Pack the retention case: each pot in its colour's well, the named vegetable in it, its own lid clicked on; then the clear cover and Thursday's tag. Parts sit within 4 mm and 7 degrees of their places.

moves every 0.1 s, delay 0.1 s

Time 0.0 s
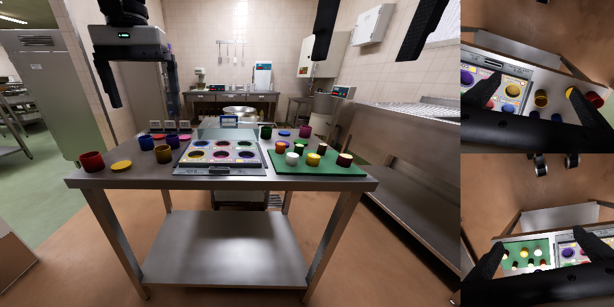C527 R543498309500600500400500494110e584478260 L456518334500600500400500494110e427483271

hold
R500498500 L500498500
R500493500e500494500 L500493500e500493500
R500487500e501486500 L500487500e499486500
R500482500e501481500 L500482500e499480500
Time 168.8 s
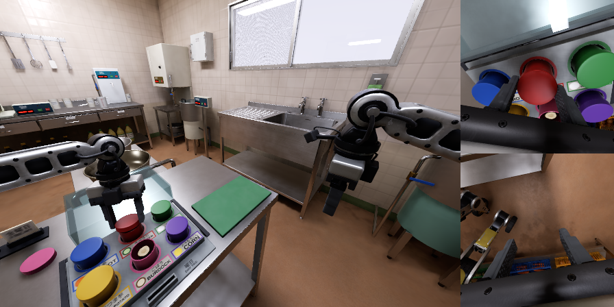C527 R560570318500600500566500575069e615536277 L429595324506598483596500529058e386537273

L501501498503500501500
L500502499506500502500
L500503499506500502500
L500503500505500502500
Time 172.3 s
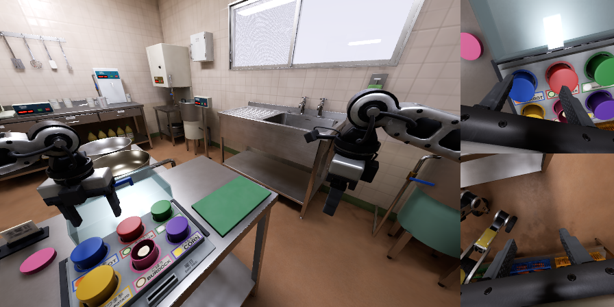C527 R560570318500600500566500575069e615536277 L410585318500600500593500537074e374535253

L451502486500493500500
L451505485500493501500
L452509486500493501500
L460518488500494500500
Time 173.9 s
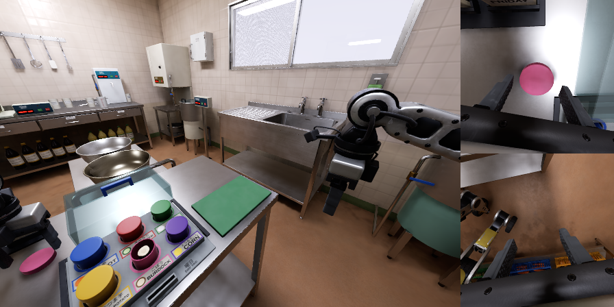C527 R560570318500600500566500575069e615536277 L377604308500600500585500552074e370541236

L500512500500500499500
L500506500
L500503500500500500500
hold
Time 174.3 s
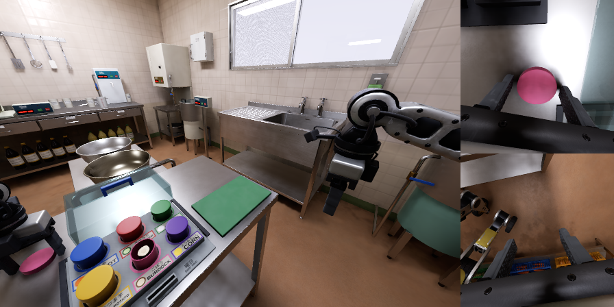C527 R560570318500600500566500575069e615536277 L377609308500600500585500552074e370542237

hold
L500500500500500500477
hold
hold
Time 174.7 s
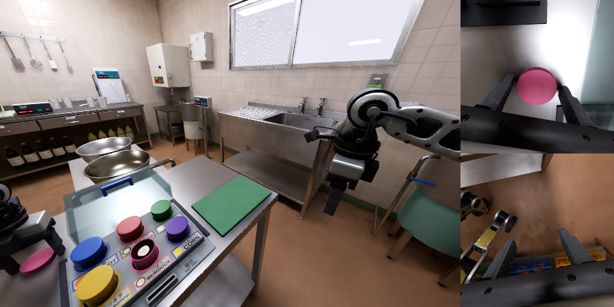C527 R560570318500600500566500575069e615536277 L377610308500600500585500552058e370542237

hold
hold
L500500500500500500492
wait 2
L500493500
L500485500
L502472500
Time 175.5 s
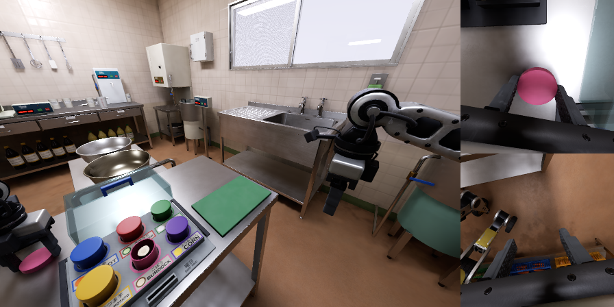C527 R560570318500600500566500575069e615536277 L377606308500600500585500552058e370541237

L507462500499500500500
L520460500498500499500
L534465500498500498500
L544477499497500498500e503492513
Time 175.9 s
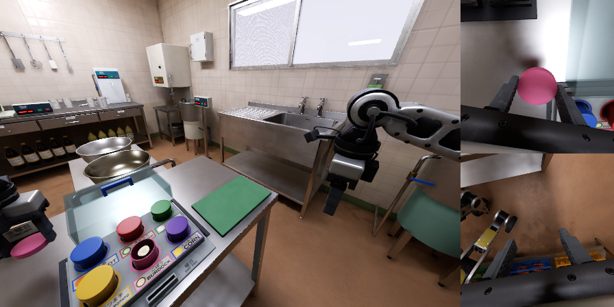C527 R560570318500600500566500575069e615536277 L386590308501600499585500552058e370539238

L550488499496500498500e504492518
L553495500496500498500e505494522
L553499500496500498500e507496526
L553499499497500497500e509495527
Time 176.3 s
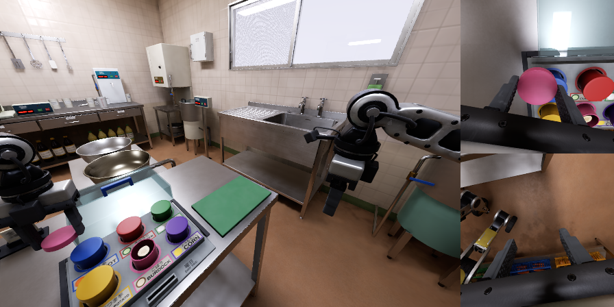C527 R560570318500600500566500575069e615536277 L408587308504600493585501552058e372536248

L554499499497500497500
L553499499497500497500
L553499500496500497500
L550500500497500498500
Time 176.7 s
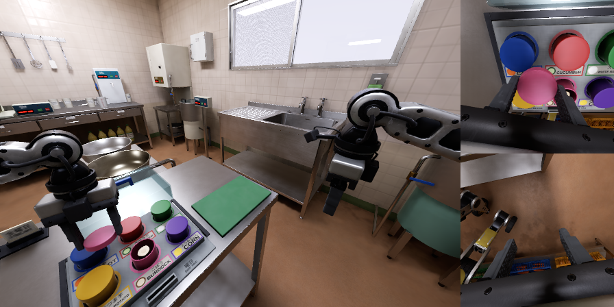C527 R560570318500600500566500575069e615536277 L429586307507599489585500552058e376535258

L545501500497500498500
L532502499
L519503500499500499500
L508502500
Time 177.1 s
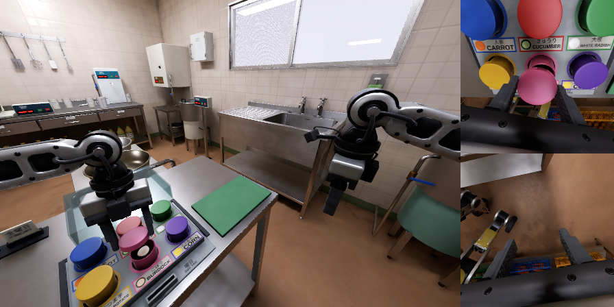C527 R560570318500600500566500575069e615536277 L446587307509598485585500552058e384534270

L502501500500500499500
hold
hold
L499503501
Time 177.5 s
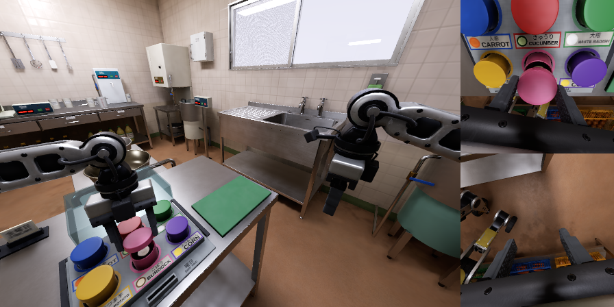C527 R560570318500600500566500575069e615536277 L447587307510598484585500552058e385535271

L499507501
L499511502
L498513502
L498511501
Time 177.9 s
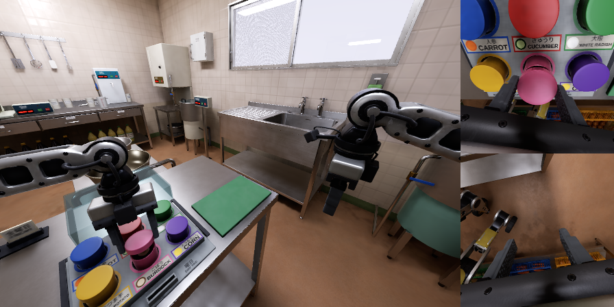C527 R560570318500600500566500575069e615536277 L447592307510598484585500552058e384536271

L499507501
L500505501
L501504500
L501502498
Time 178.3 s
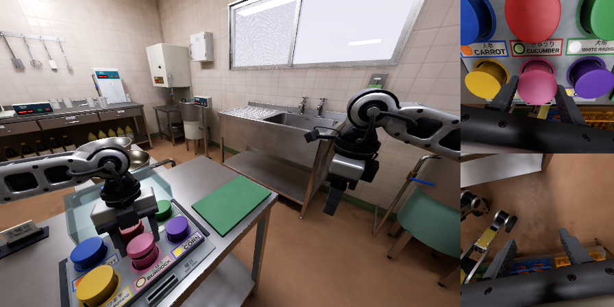C527 R560570318500600500566500575069e615536277 L446594308510598485585500552058e384537271

L501500497
L502500497
L502500497501500501500
L501501498503500502500e501494500
